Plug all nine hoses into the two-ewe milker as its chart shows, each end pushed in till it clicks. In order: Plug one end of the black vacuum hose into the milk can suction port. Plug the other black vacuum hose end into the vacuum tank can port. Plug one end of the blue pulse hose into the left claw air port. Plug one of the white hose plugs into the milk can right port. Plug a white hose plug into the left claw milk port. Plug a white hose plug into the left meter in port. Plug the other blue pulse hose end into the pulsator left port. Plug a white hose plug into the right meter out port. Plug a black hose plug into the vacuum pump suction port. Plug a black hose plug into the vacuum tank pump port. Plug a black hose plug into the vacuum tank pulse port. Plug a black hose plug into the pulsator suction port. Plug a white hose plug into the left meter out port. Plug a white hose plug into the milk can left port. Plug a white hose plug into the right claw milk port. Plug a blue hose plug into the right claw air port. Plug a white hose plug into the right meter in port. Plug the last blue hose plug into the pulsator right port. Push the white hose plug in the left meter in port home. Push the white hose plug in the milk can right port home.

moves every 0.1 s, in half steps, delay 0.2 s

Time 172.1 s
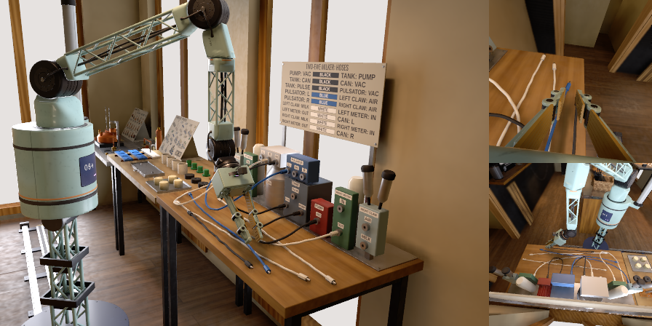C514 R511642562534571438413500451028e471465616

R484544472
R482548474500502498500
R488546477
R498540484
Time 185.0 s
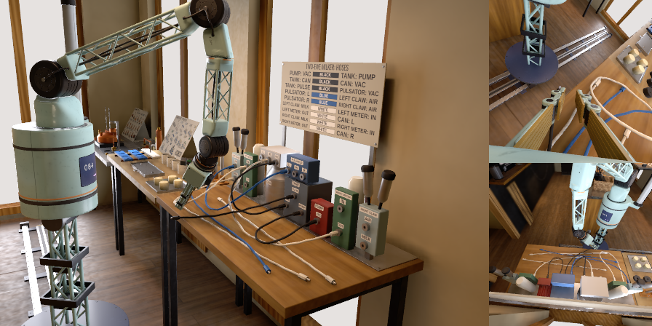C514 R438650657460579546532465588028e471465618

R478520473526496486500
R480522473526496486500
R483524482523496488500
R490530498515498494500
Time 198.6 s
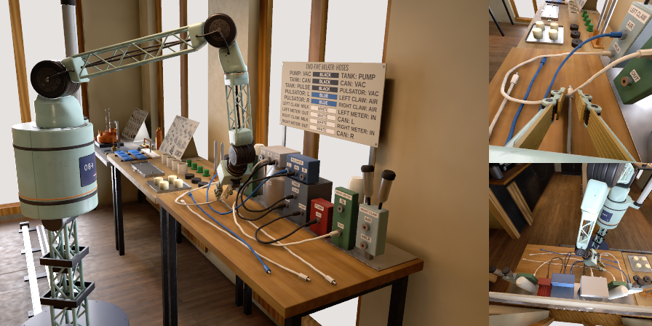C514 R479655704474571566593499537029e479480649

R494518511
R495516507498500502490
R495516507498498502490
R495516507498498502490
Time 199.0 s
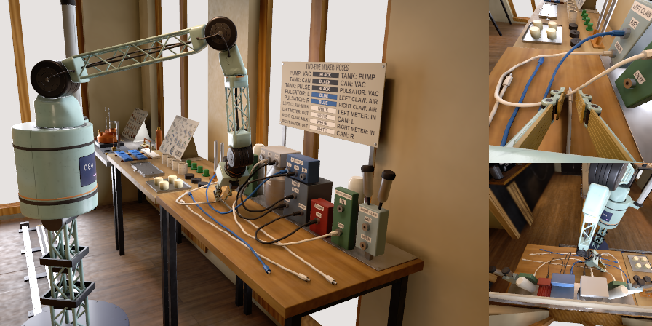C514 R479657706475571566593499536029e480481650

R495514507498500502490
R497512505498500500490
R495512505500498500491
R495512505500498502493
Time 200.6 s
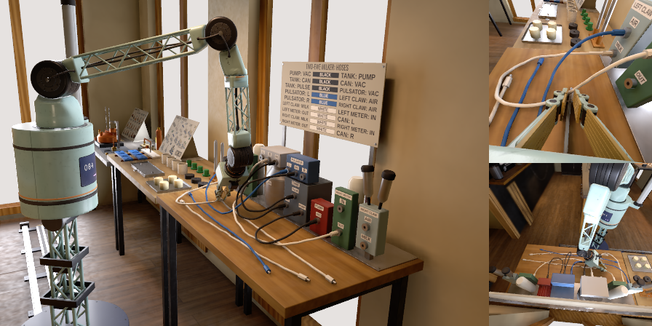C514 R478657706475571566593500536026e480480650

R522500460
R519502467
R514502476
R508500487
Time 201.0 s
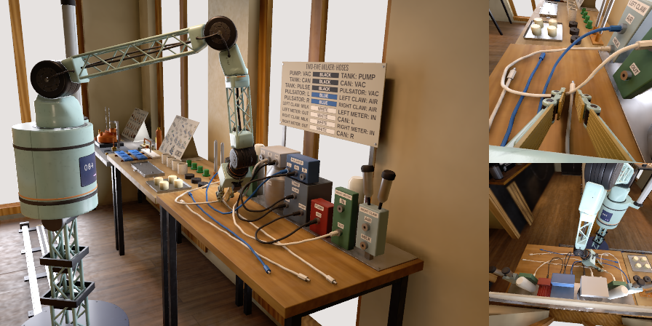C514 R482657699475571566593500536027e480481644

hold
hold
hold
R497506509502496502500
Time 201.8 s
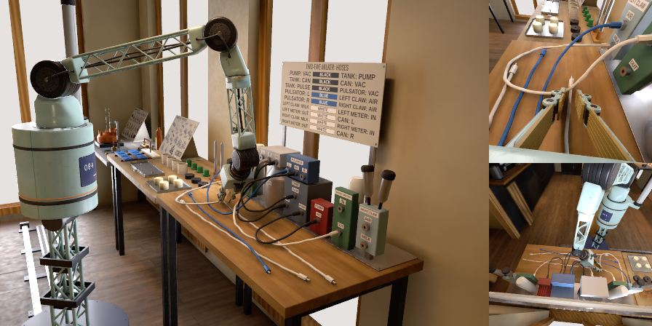C514 R482658700474571565593499538027e480482646

R487502532
R488500528500496502500
R491500522
R496500513
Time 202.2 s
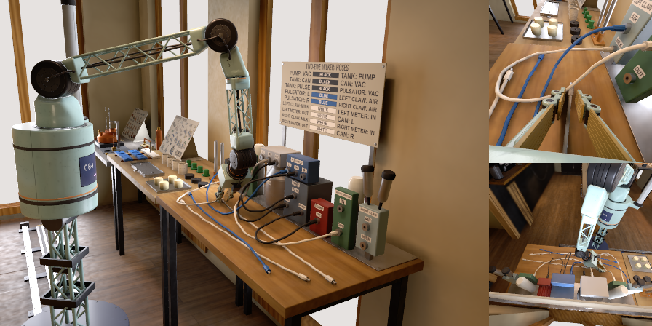C514 R480658706474571565593499538027e480482651

hold
hold
hold
hold
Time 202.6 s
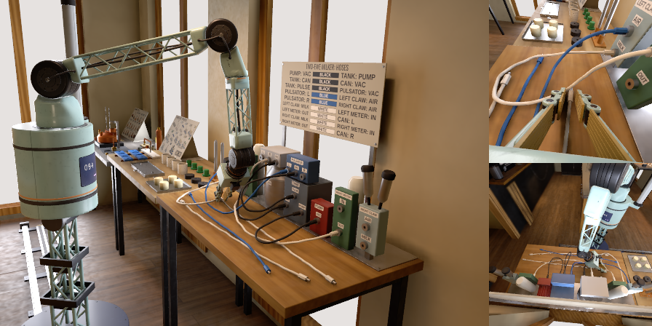C514 R479658708474571565592499538027e480482652

R500502502500498502473
hold
hold
hold
hold
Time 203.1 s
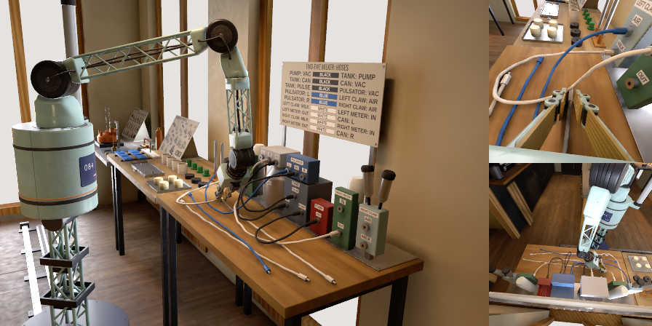C514 R479659708473571565592499538015e480483652

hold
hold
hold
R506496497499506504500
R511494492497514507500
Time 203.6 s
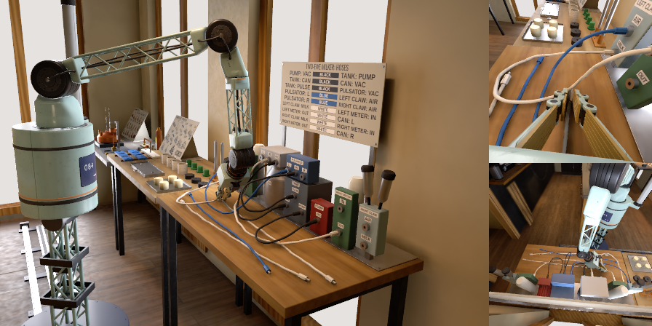C514 R479659708473571565592499538014e480483652

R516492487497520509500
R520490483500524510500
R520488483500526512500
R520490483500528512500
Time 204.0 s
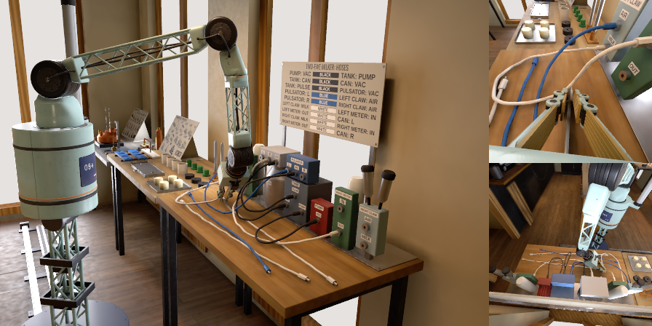C514 R482657705479571567597505524016e480480648

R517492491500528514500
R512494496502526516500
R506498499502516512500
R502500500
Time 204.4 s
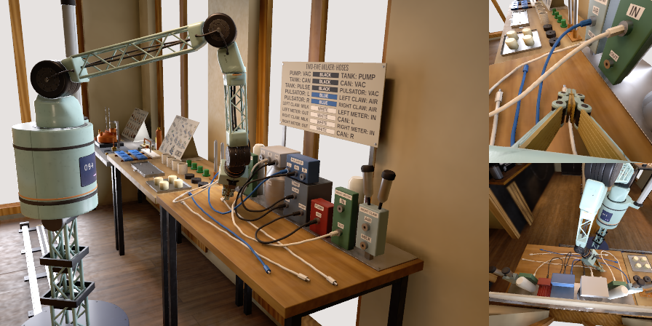C514 R486655703487571569599515503000e479478644

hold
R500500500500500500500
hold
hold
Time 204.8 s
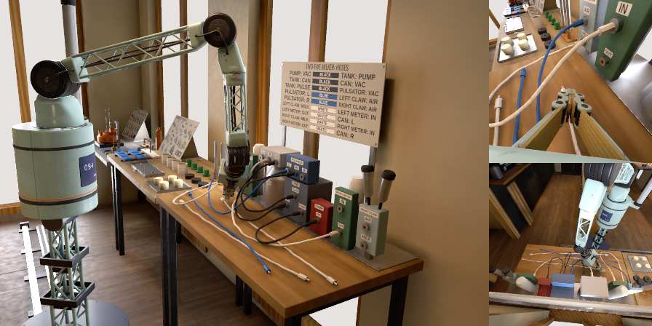C514 R486655703488571569599517500000e479478644

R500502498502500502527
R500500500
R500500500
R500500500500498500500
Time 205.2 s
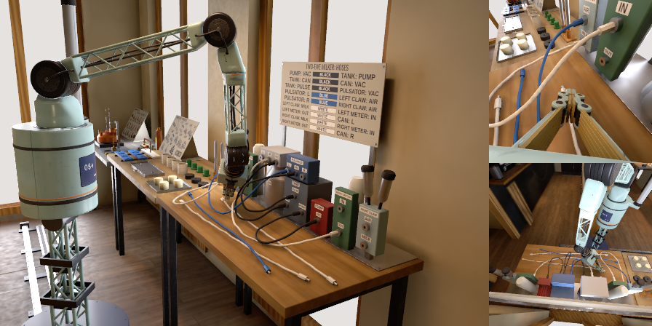C514 R486655703488571570599517500000e479478644

hold
hold
hold
R498500500502494500500
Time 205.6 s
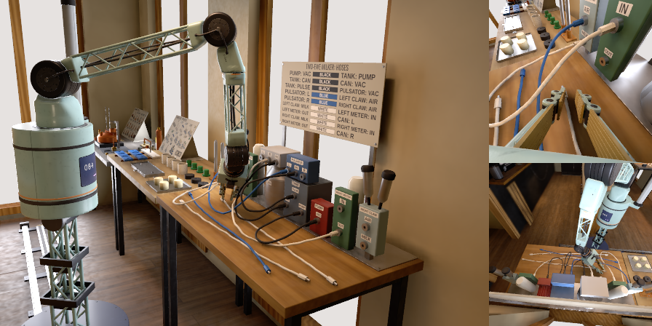C514 R486655703488571569599516500027e479478644

R496500501501488496500
R496500499501486494500
R494500499501484494500
R494500499501482494500
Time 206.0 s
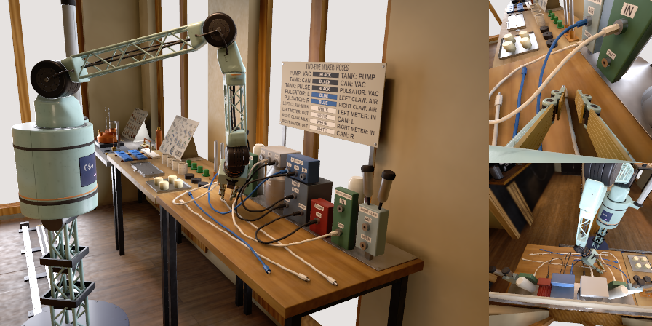C514 R485655703487571569599513506027e479478644

R496500501501480492500
R494500499503480491500
R494500499503482493500
R494500501503482493500
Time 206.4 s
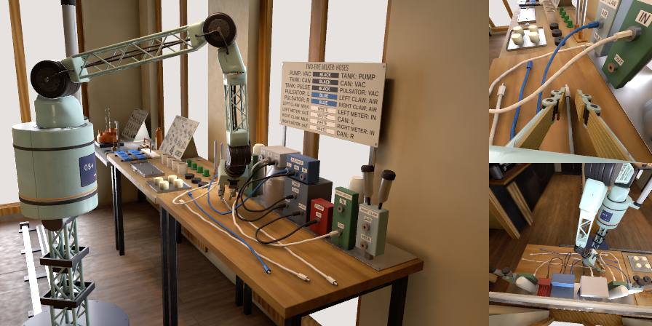C514 R484655702483571568598506518027e479478645

R494500503501482494500
R491506509501486496500
R491514520502490498500
R492518526
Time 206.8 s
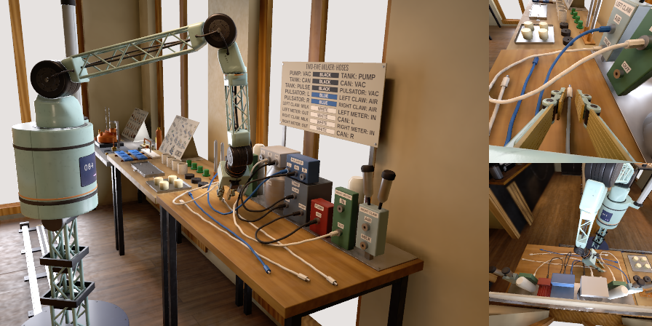C514 R482655703480571568596500528027e479479646

R493516523
R494510513
hold
hold
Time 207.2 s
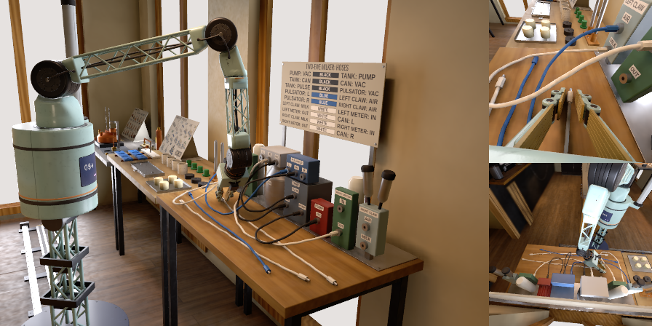C514 R480658707479571567595500531027e480482650

R500500502500498502473
hold
hold
hold
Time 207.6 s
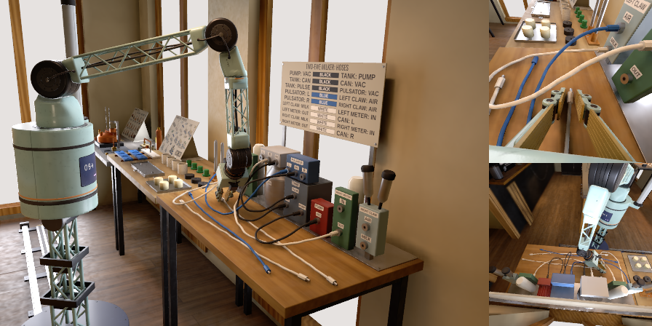C514 R480658708479571567595500531027e480482650

hold
hold
hold
hold
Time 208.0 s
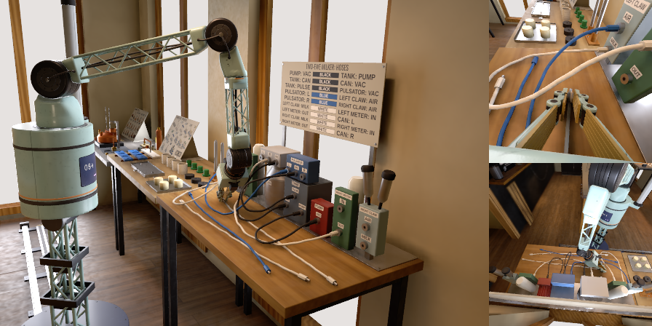C514 R480658708479571567595500531014e480482650

R504496501499506506500
R506490501498514510500
R508486501498520512500
R509486503498522514500
R511488504499524518500
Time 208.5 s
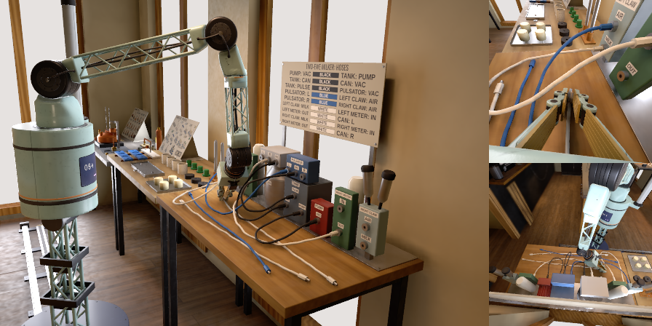C514 R482657708481571568598506521014e479480650

R511490504499526520500
R509492503501528522500
R509494503503528522500
R509496505505528521500
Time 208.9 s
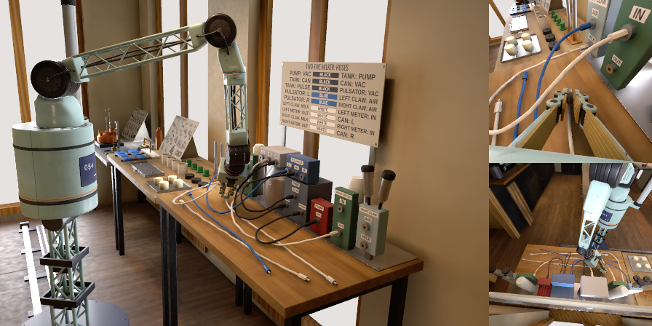C514 R484654709485570570598520500014e479478649

R509496505506528523500
R509494505506530523500
R509492505507530521500
R509494503509528521500
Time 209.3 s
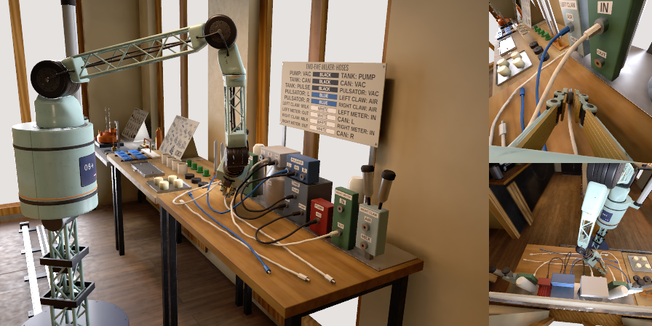C514 R486653710489566574591537480014e479480647

R509494503509528521500
R511494504511530521500
R509494505513530518500
R509494505513528516500
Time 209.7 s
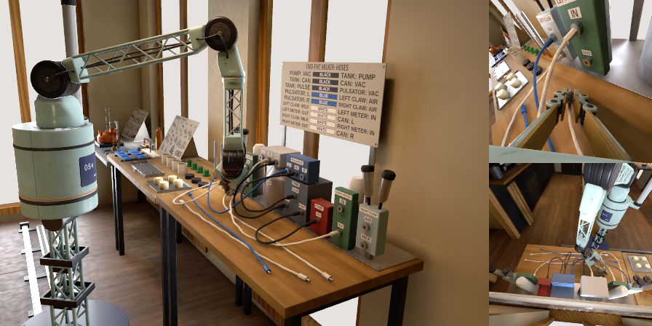C514 R488651711496562579577552463014e480482644

R509494507513528516500
R508494511512528514500
R508496513512528510500
R508496513511528508500
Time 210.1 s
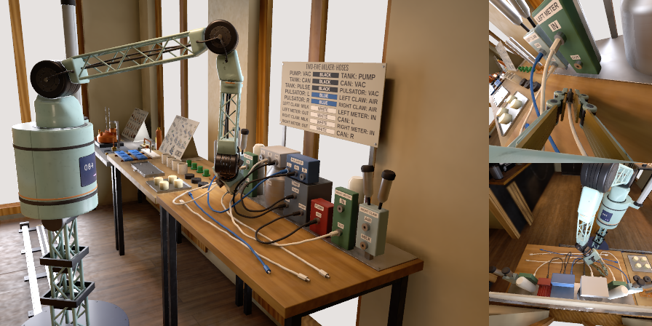C514 R490650712507556583561563453014e481485642

R510494515511528508500
R508494515511528508500
R508496515511526508500
R508498511509524507500
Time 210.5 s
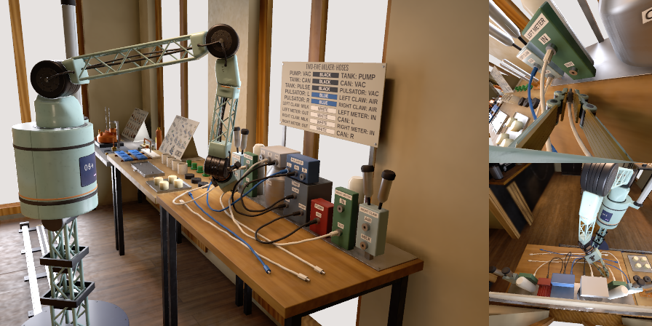C514 R492649715521550584546571446014e482488644

R505498509509522505500
R503496508507518503500
R503496506506512501500
R501500504
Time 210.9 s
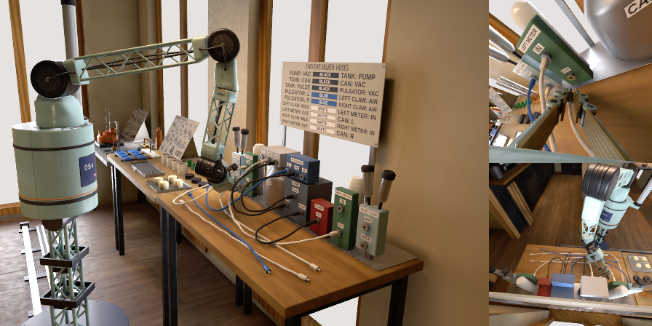C514 R493648717532547582534576444014e482492647

hold
R500500500500500500500
R500500500
hold
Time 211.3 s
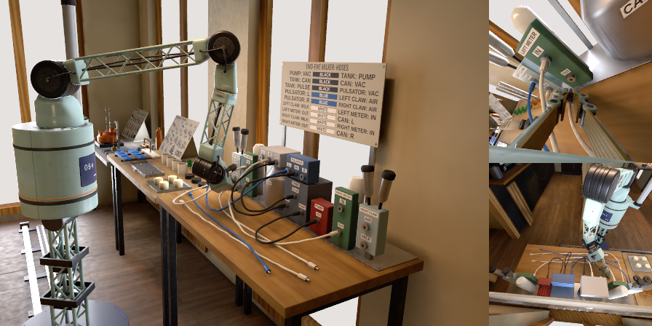C514 R494648718534545583533577445014e483493648

hold
hold
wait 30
R518494509
R535488517
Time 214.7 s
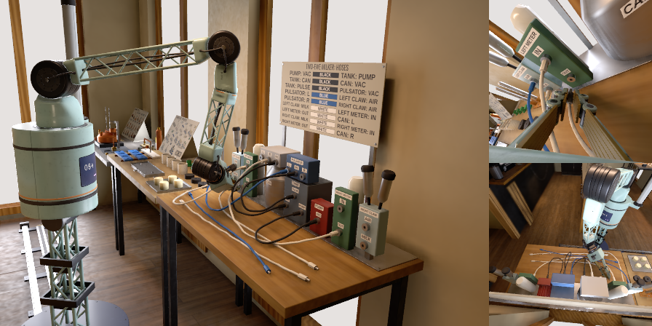C514 R493648718534546582533577445014e483493648

R531492517500500500500
R518498511500502498500
R512502510
R512504510
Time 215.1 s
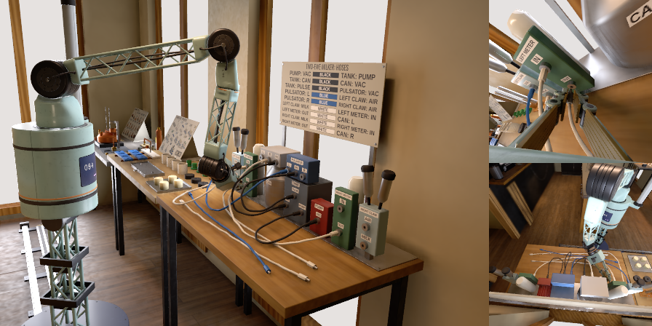C514 R499647721533545583533577445014e482491651

R511502508
R509500507
R509498505
hold
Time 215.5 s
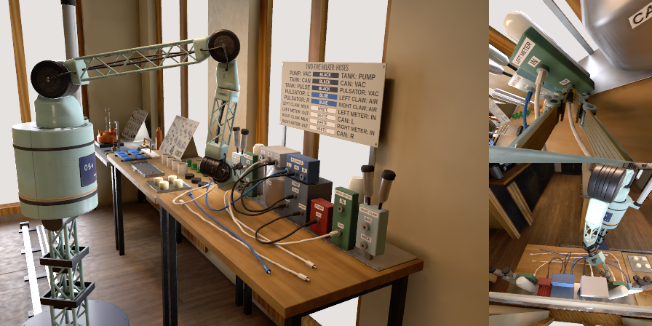C514 R501647722534545582533577445014e482491653

hold
hold
R507498505
R513498508
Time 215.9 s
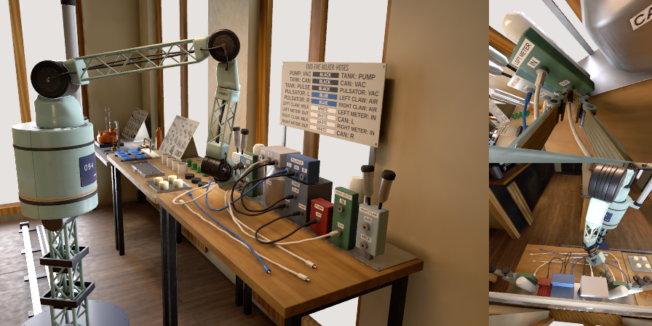C514 R502647723534546582533576444014e482491653

R518498511
R523498515
R520500513
R513498508
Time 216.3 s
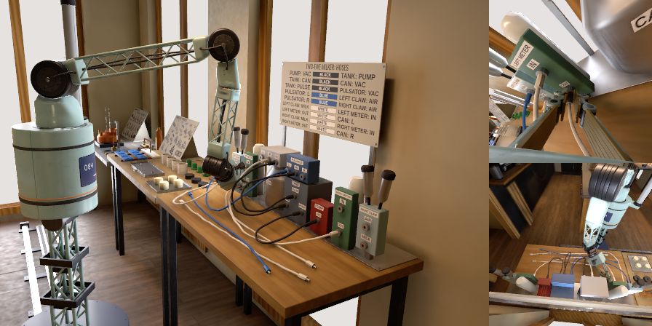C514 R503647724532546583532577444015e482490654

R507498503
R498498498
hold
hold
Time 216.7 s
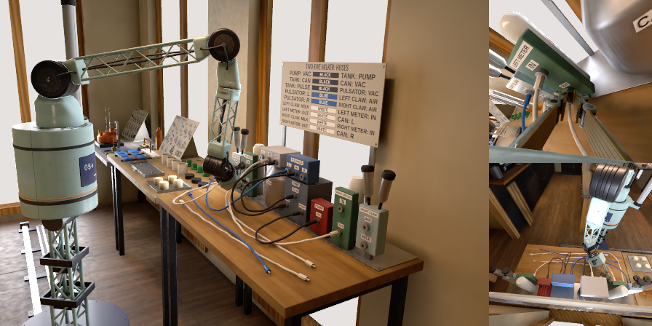C514 R503647724534546582533576444014e482491654

hold
R498498498502500500513
hold
hold
